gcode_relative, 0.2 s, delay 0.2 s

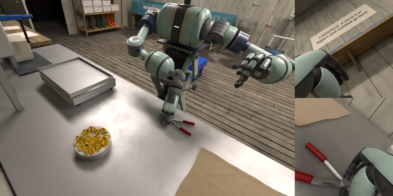R 495 258 4, -1 4 -100, 97 25 0, 7, tips 17 30 106, 18 61 107, 6 44 64, -10 42 56. L 517 449 336, 94 -10 -34, -34 3 -94, 30, tips 15 -24 125, 24 -69 125, 6 -69 125, -10 -41 66. Camera 986 468 532, -64 -47 -61, -64 77 8

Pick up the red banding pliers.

T1 G91 G1 X0.1 Y-0.3 Z10.3 A0.0 B0.0 C0.0 S0.0
T1 M100 (thumb) 0.5 2.5 -1.0
T1 M100 (index) 0.4 -1.9 -1.2
T2 G91 G1 X0.0 Y0.0 Z0.0 A0.0 B0.0 C0.0 S29.9
